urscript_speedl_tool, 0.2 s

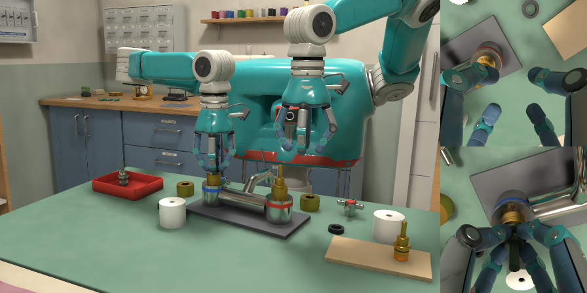R -13 239 848, 0 100 0, -12 0 -99, 14, tips 0 -12 123, 14 0 124, 0 15 123, -15 0 124. L 154 167 724, 0 100 -2, 95 0 -31, 40, tips 0 27 123, 27 0 123, 0 -27 123, -27 0 123. Base. Camera 338, 0 23 97, 100 0 0

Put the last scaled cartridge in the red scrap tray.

speedl(in_tool([-0.001, 0.002, -0.007, 0.00, 0.00, 0.00]), a=5) # right
rq_move(255) # right
set_thumb([0.000, 0.037, -0.026]) # right
set_index([-0.058, 0.000, -0.043]) # right
set_middle([0.000, -0.055, -0.041]) # right
set_ring([0.058, 0.000, -0.045]) # right
speedl(in_tool([-0.083, 0.197, 0.000, -0.01, -0.03, -0.08]), a=5) # left
rq_move(173) # left
set_thumb([0.000, 0.000, 0.000]) # left
set_index([0.000, 0.000, 0.000]) # left
set_middle([0.000, 0.000, 0.000]) # left
set_ring([0.000, 0.000, 0.000]) # left
set_base([0.000, 0.000, 0.00])
